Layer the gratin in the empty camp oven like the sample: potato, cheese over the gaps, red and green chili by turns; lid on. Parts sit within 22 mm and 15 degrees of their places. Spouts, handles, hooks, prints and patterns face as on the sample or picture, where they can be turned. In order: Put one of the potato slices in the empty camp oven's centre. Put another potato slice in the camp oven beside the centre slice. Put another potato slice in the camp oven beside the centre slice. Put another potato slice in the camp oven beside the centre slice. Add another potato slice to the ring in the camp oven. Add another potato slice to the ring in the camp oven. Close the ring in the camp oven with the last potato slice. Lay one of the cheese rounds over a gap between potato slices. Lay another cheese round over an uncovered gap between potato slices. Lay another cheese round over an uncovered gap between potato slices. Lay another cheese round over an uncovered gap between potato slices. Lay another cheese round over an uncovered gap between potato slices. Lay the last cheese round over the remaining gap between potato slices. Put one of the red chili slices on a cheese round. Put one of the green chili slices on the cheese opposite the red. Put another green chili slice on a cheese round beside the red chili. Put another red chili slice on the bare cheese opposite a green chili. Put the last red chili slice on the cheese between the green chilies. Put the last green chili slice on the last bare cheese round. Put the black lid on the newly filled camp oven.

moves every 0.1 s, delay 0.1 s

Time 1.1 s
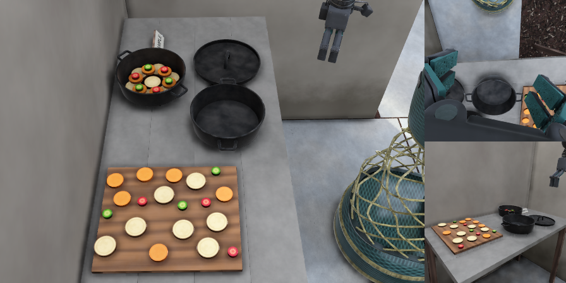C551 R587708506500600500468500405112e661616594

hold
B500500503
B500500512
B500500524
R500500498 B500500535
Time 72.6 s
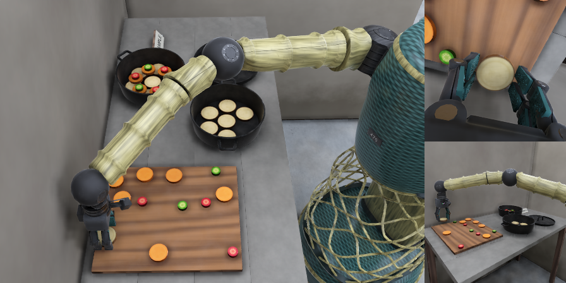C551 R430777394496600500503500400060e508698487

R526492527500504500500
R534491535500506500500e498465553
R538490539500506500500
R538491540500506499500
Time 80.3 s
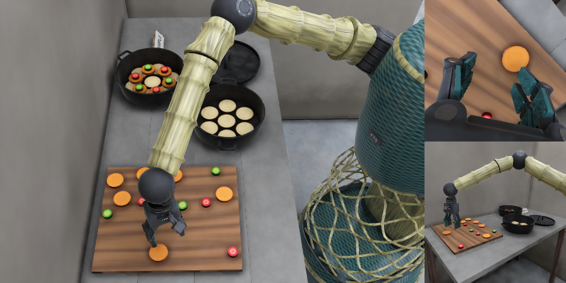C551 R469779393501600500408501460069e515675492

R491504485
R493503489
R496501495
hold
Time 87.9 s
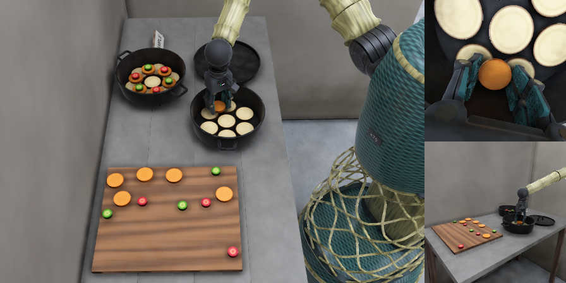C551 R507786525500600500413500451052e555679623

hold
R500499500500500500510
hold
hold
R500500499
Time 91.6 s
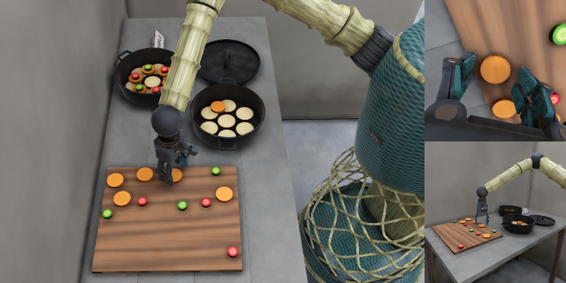C551 R472786453500600500448500415070e514668548

R501508500
R500505500
hold
hold
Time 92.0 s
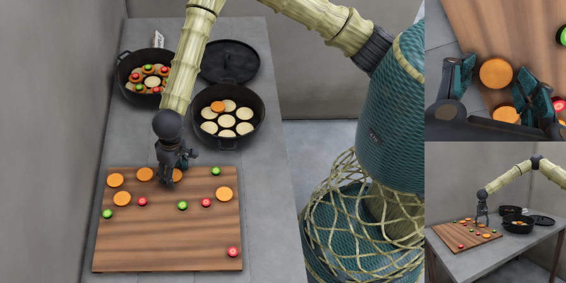C551 R472789453500600500448500415070e514670548

R501499500500500500480
hold
hold
hold
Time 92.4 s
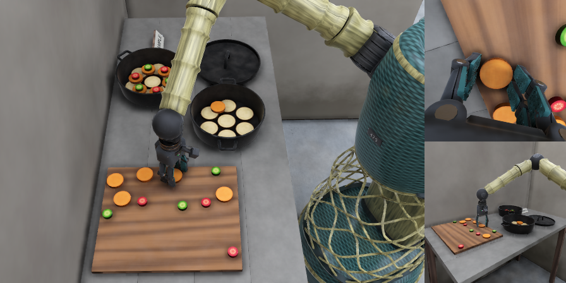C551 R472788453500600500448500415051e514670548

R500499499
R500489500
R501478501
R503473504e508489512
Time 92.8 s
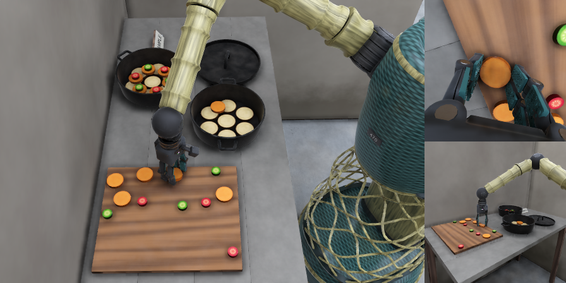C551 R472784453500600500448500415050e515667549

R505476506e507492514
R503486504e505494509
hold
hold
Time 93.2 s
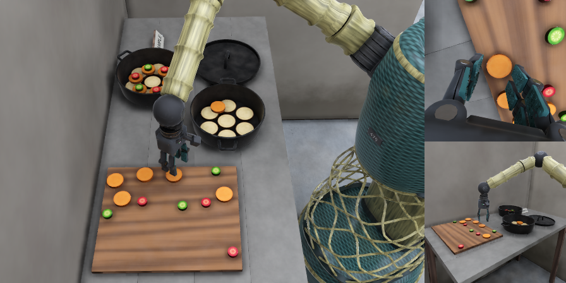C551 R474777455500600500448500415050e517665553

hold
hold
R499503499500493500520
R498506497500486500500
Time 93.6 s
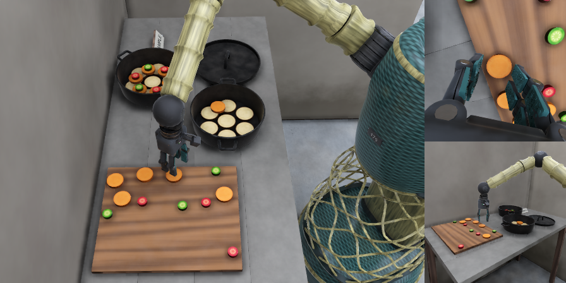C551 R473778455500600500451500413050e517665552

R497508496500483500500
R497507497500484500500e494511501
R499504498500490500500
hold
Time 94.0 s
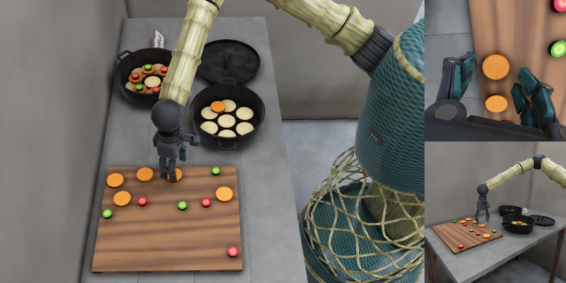C551 R472781454500600500471500404070e515669552

hold
hold
hold
R499506500
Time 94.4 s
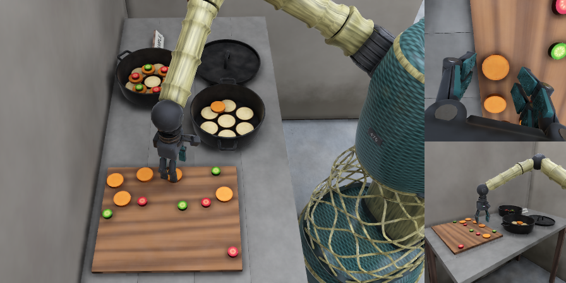C551 R472781454500600500471500404070e515669552

R499512500500499500500
R500515499
R500514500
R500511500
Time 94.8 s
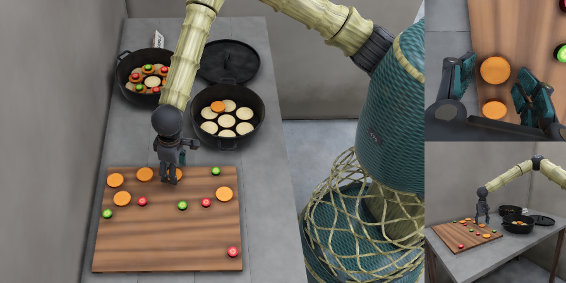C551 R472787454500600500472500404070e513671550

R500508500
R501505500e499504501
Re499503502
hold
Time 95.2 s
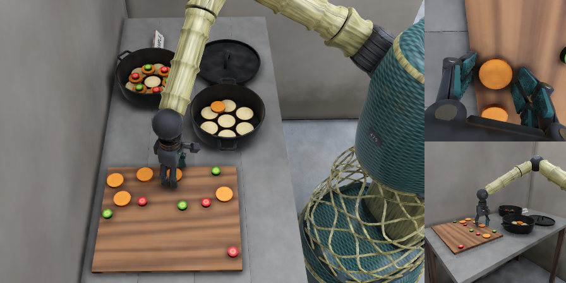C551 R472789454500600500472500404070e513673550

hold
R500500499500500500480
hold
R500499500
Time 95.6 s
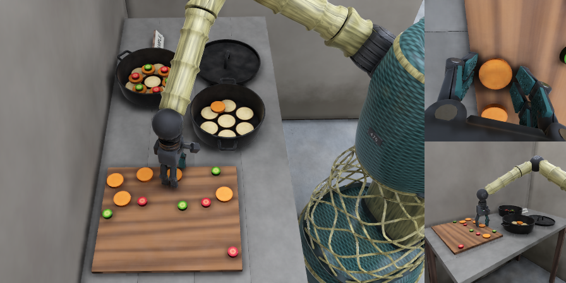C551 R472789453500600500472500404051e513673550

hold
R500498500
R501488500
R501478501
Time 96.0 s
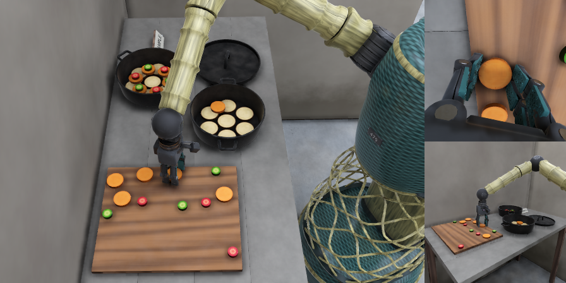C551 R472787454500600500472500404051e513672551

R504473504e508489511
R505476506e508491513
R503486504e505495508
hold
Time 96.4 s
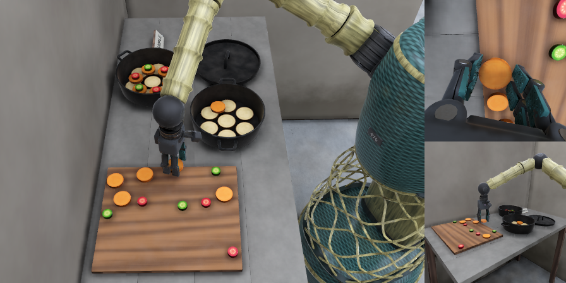C551 R473777456500600500472500404051e516668555

hold
hold
R507493506
R514487513500499500500
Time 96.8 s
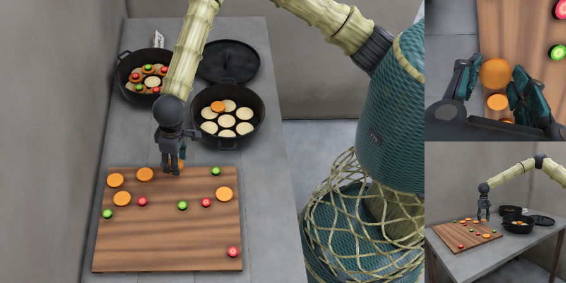C551 R474777456500600500472500404051e517667556

R524480521500497500500e515490529
R530477527500495500500e519490538
R534478531500495500500e522490542
R536481532500495500500e523493543
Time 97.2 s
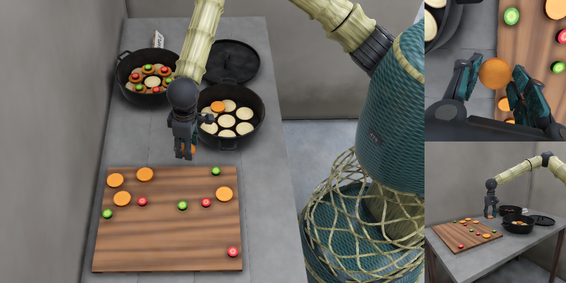C551 R488767469499600499479499402051e525662571

R538487534500495499500e523498543
R539493535501495499500e522503543
R539498535501495499500e522507543
R539499535501495499500e523511544
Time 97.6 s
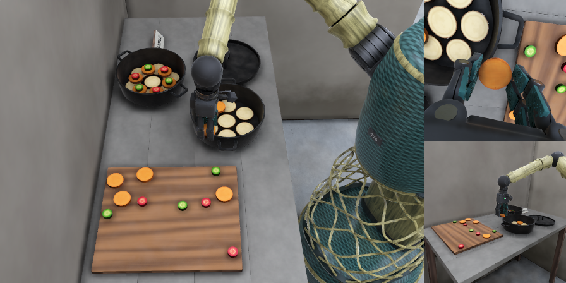C551 R505764485499600499486499401051e535663591

R539500535501495499500e524514543
R537500533500496500500e525516542
R534500531500496500500e524519540
R531500528501496499500e521521535
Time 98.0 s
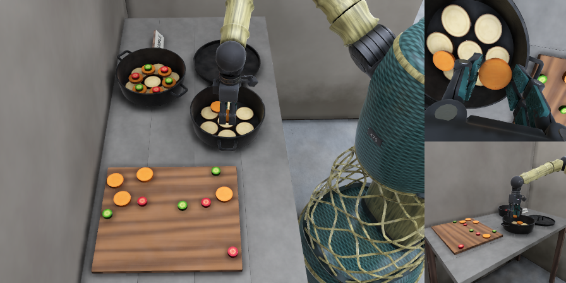C551 R518764498499600499492499400052e546671610

R527501524501497499500e518522530
R523503521501497499500e516523528
R520504517501497499500e510529524
R516506513e505534520
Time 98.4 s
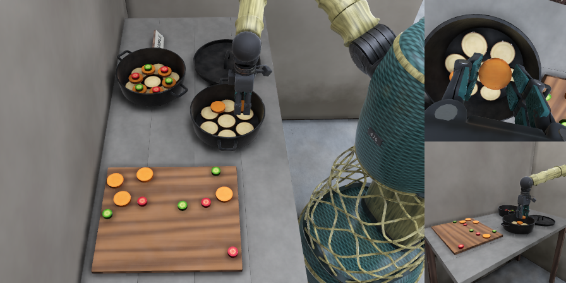C551 R529765508500600499497499400051e552682623

R510507509501499500500e503526514
R506507505
R503505502
R501502500
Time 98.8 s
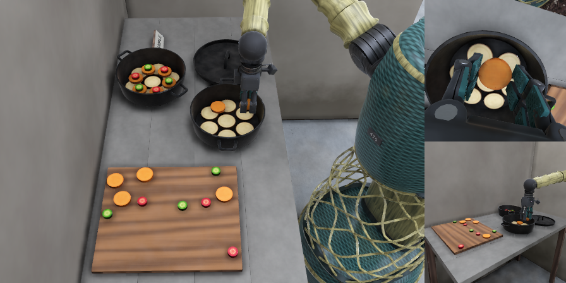C551 R531768510500600500498500400051e553690627

hold
hold
R500507500
R501517500
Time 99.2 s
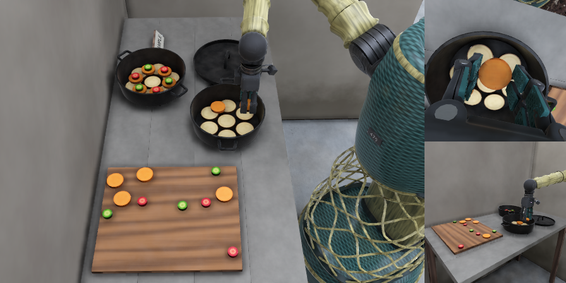C551 R531769510500600500498500400051e553690627

R501526500
R500530499
R500527500
R501520500
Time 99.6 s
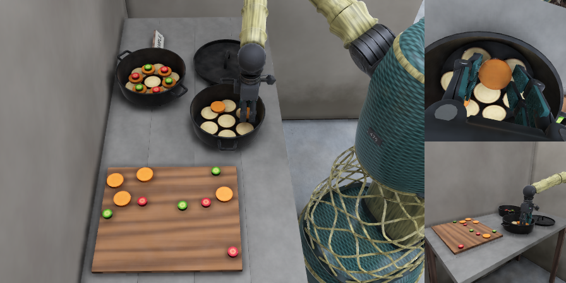C551 R531781510500600500497500400052e550691624

R501514500e496506499
R501509499
R500505499
hold
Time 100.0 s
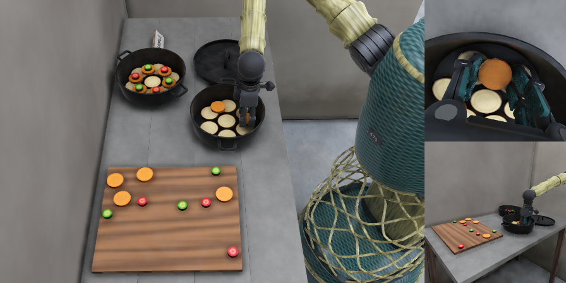C551 R531786510500600500498500400052e548692624

hold
hold
R500499500500499500510
hold
R501500500500500500500
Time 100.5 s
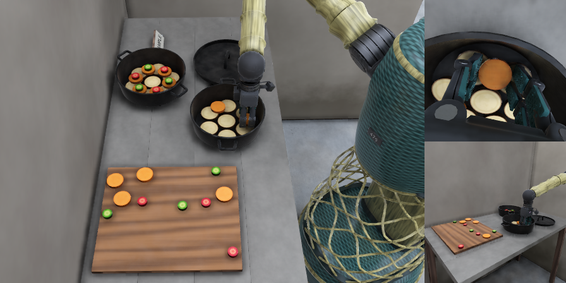C551 R531785510500600500498500400062e549693624

R501500499
R500494499
R500483499
R500470498
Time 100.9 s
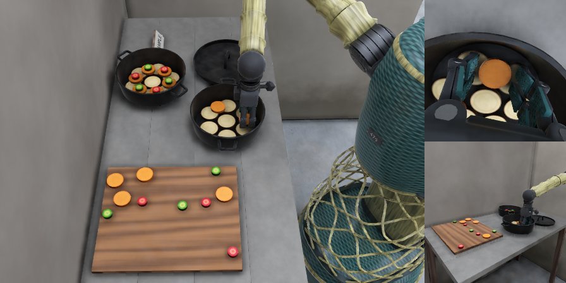C551 R531784510500600500498500400062e550692624

R499458495500499500500e508488502
R495458483500497500500e498473487
R490469466500494499500e482455464
R486483453501491499500e471450448
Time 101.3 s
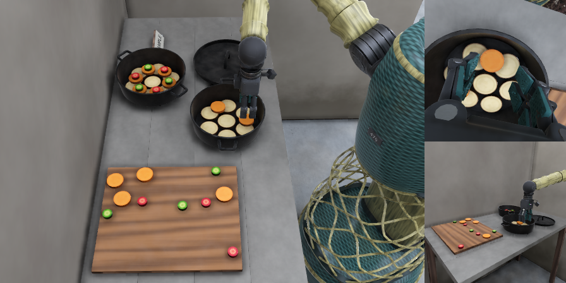C551 R530767505499600499501499400062e548680618

R485493447500490500500e468457441
R486499447499490500500e468468441
R486500448499490500500e470476441
R485501447499489500500e473483443
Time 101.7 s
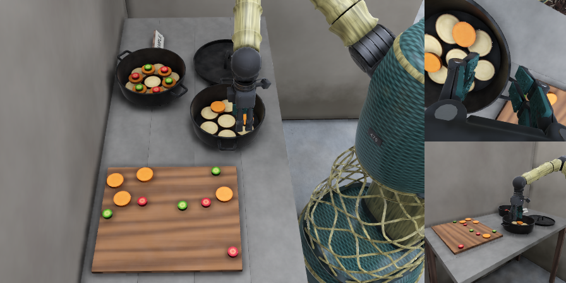C551 R524764483500600500516500401062e535664592

R485501446499489500500e475488444
R485501448499490500500e477492447
R485502450499491501500e479496449
R487508454499491501500e481501453
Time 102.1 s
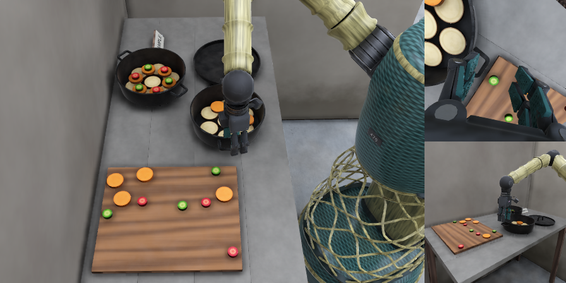C551 R518765460501600501531500405062e525660568

R489516459499491500500e482506457
R490521466499492500500e483510463
R492523474499494500500e486510470
R494522480499495501500e488511476
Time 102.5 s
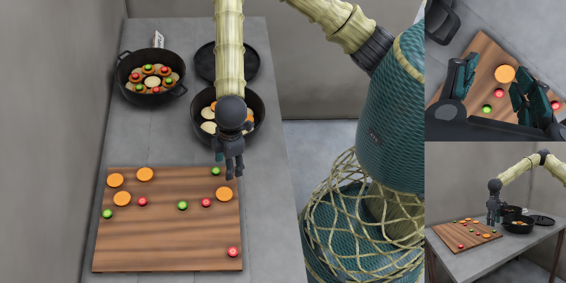C551 R514771444501600500543500410062e518663551

R495519484500496501500e490511481
R497516488500497500500
R498513491499498500500
R498508494
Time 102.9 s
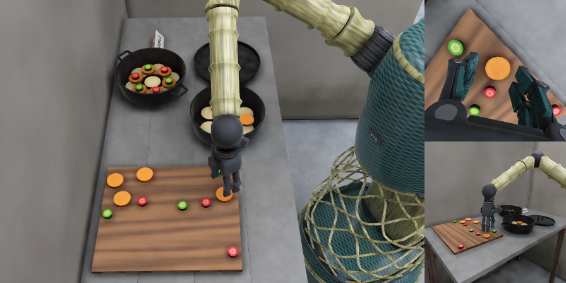C551 R512780437501600500548500412062e515667543

hold
hold
hold
R501506500500500500508
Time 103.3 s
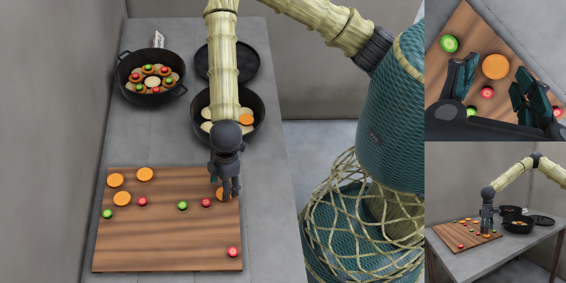C551 R511780436500600500548500412062e514667543

R501513500
R501516500
R501514500e496507496
R501511500e496507497
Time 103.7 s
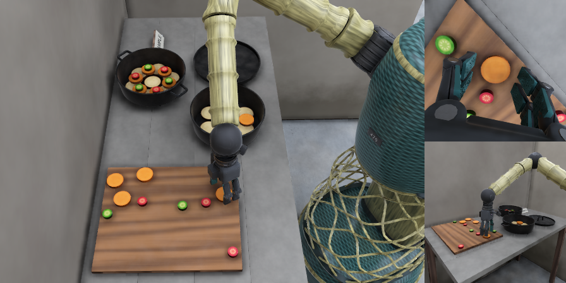C551 R512786436500600500548500412070e513669541

R500508500e498503497
R500504499e499502498
R500501499
hold
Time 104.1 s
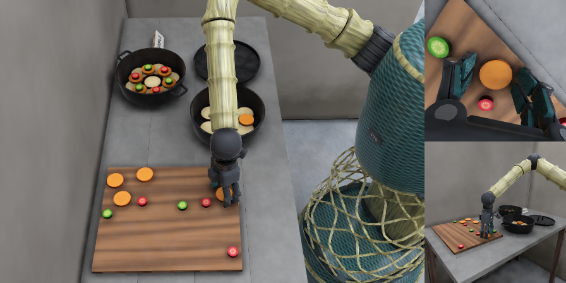C551 R512789436500600500548500412070e512671540

hold
R501500500500500500480
hold
hold
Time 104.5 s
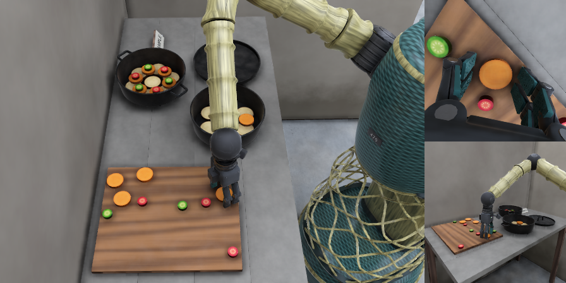C551 R512789436500600500548500412051e512671540

hold
R500498500
R500488500
R500478501500500500497
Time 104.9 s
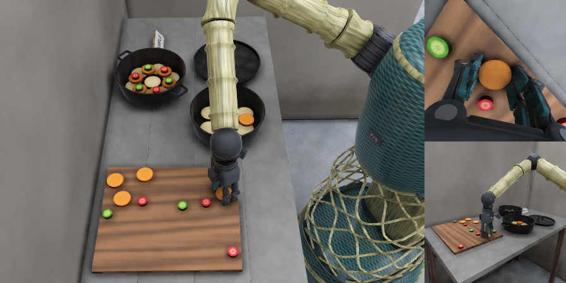C551 R512788436500600500548500412052e513669541

R500474504e507490512
R501476508e507491515
R500486506e504495510
Re501499503
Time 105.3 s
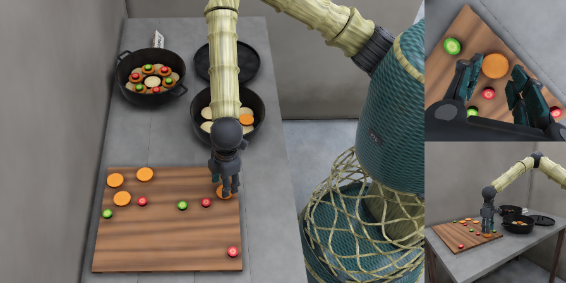C551 R512777439500600499548499412049e516666546

hold
hold
hold
R501503500500493500521
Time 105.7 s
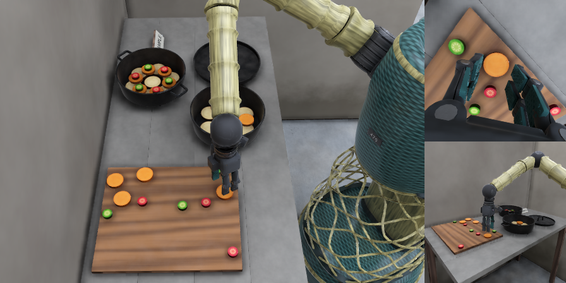C551 R512778439500600500548500412049e515666546

R501506499500486500500
R501507499500483500500
R501506499500484501500e495509501
R501504499500490501500e496507501
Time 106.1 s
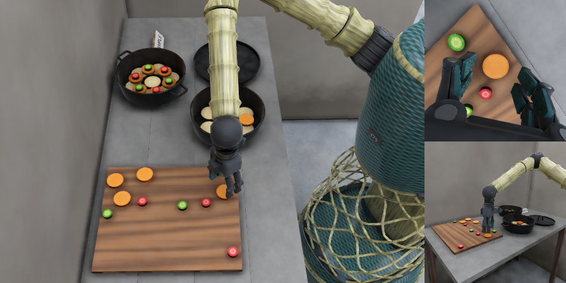C551 R512780438500600500567500425070e514669546

R500502500e499503500
hold
R500499500500500500500
hold
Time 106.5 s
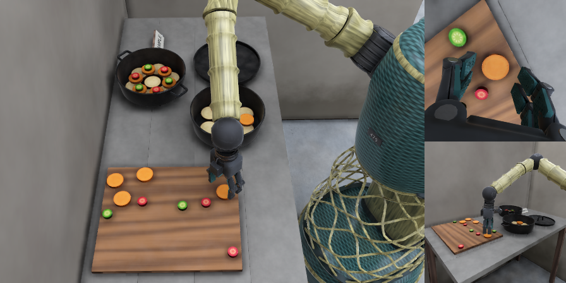C551 R512781438500600500569500427070e514669546

R500501500
R500507500
R500512499
R500514499
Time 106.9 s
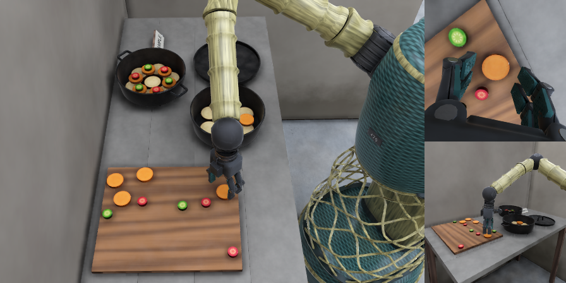C551 R512783438500600500569500427070e513670545

R500513500
R501511500
R501508500
R500505500
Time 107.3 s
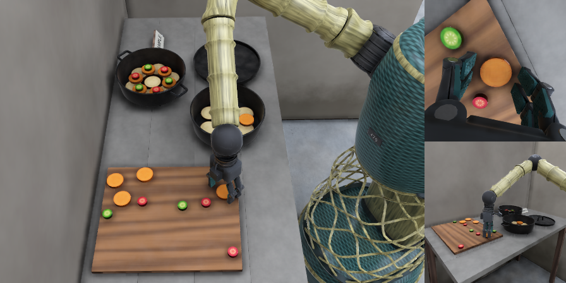C551 R512788438500600500569500427070e512672543

hold
hold
hold
R501499499500500500480
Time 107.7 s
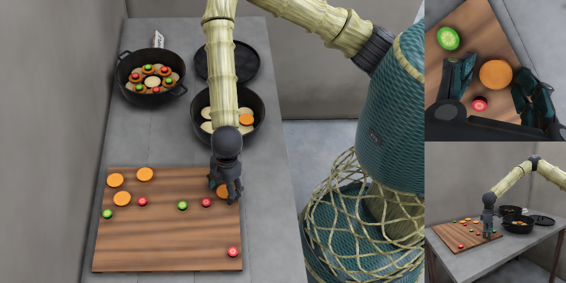C551 R512789438500600500569500427070e512672543

hold
R500500500
hold
R500494500e500501504
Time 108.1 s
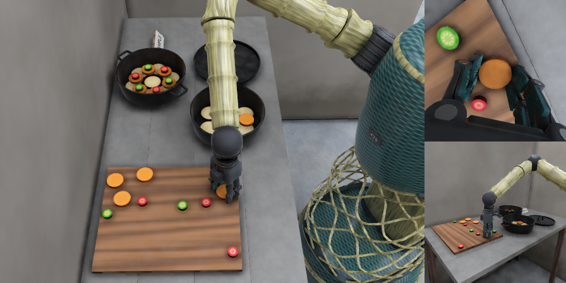C551 R512789438500600500569500427052e512672543

R500483500e503496507
R500475503e506491511
R501473507
R501480507
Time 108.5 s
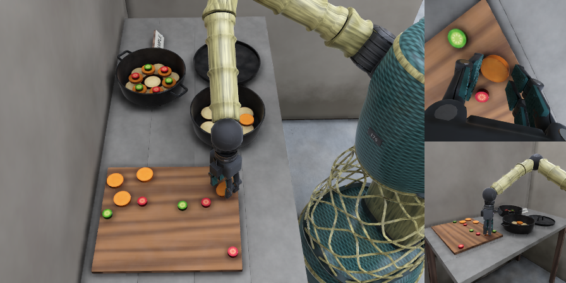C551 R512780440500600500569500427050e514669548

hold
R500499500
hold
hold
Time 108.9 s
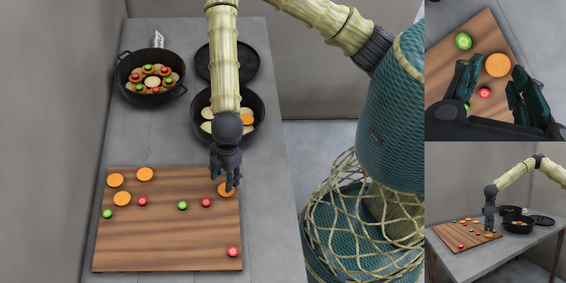C551 R512778441500600500569500427050e515668549

R502503499500496500520
R502506498500491500500
R502507498500489500500
R502506498500490500500
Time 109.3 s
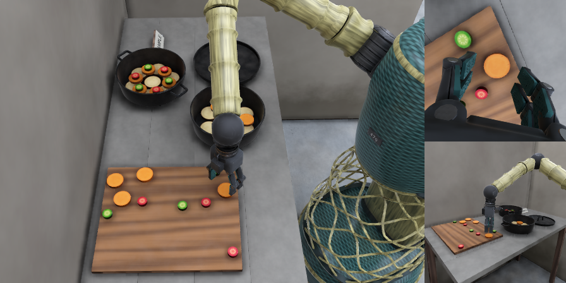C551 R513780440500600500577500436070e514669548

R502504499500494500500
hold
hold
hold
R500507500e497506499
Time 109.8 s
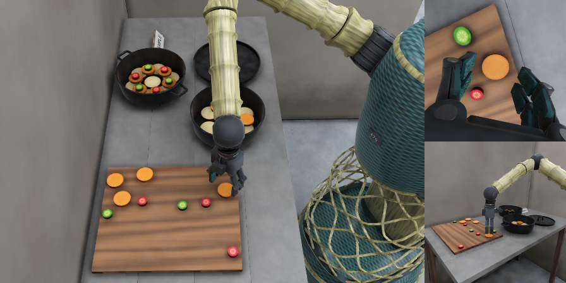C551 R513781440500600500579500439070e514670548

R500513499e495508497
R500515499e496507495
R500513500e497506495
R501511500e497506497
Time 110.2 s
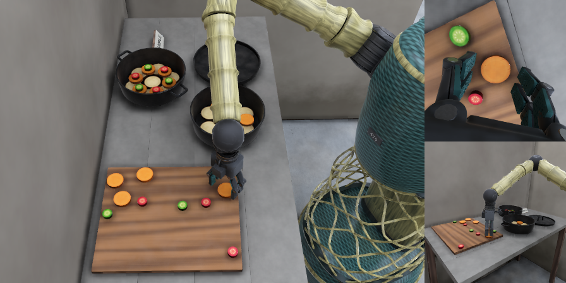C551 R513786440500600500579500439070e512673546

R501509500
hold
hold
hold
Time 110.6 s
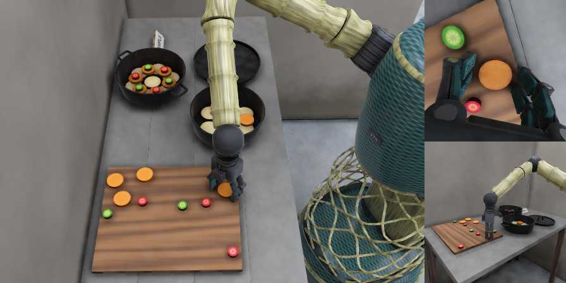C551 R513789440500600500579500439070e511674546

hold
R500500500500500500480
hold
hold
